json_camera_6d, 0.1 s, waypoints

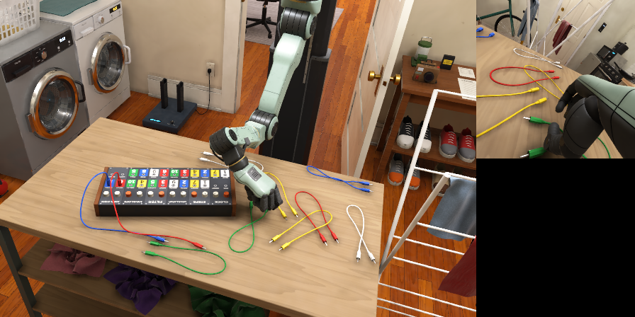R 84 156 1385, 9 80 60, 79 31 -53, 13, tips 22 34 129, 23 78 130, 8 53 90, -14 49 80. Base. Camera 993, 6 -79 -60
{"arm": {"position": [0.084, 0.156, 1.385], "rotation": [0.607, -0.519, 0.601, 0.789, 0.307, -0.532], "gripper": 0.013, "thumb": [0.022, 0.034, 0.129], "index": [0.023, 0.078, 0.130], "middle": [0.008, 0.053, 0.090], "ring": [-0.014, 0.049, 0.080]}, "base": [0.000, 0.000, 0.000]}

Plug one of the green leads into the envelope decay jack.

{"arm": {"position": [0.091, 0.163, 1.402], "rotation": [0.668, -0.486, 0.564, 0.739, 0.341, -0.581], "gripper": 0.013, "thumb": [0.022, 0.034, 0.129], "index": [0.023, 0.078, 0.130], "middle": [0.008, 0.053, 0.090], "ring": [-0.014, 0.049, 0.080]}, "base": [0.000, 0.000, 0.000]}
